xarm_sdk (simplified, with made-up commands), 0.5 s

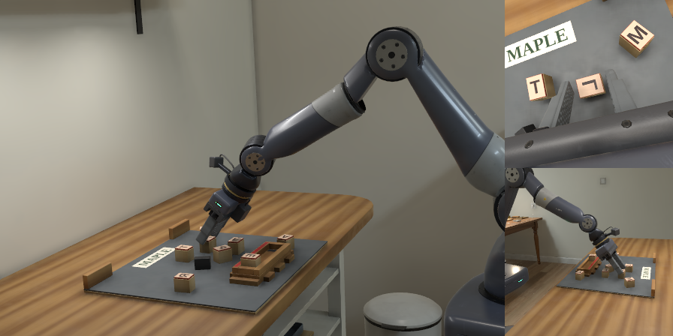R 682 158 47, 59 8 -81, 12 -99 -1, 43. Camera -229 1290 485, 56 -81 -20, -83 -56 -5
arm.set_servo_cartesian([681.7, 157.9, 47.0, -179.5, -36.4, 6.7])
arm.set_gripper_position(329)

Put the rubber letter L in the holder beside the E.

arm.set_servo_cartesian([686.7, 158.6, 39.9, -179.2, -36.5, 6.6])
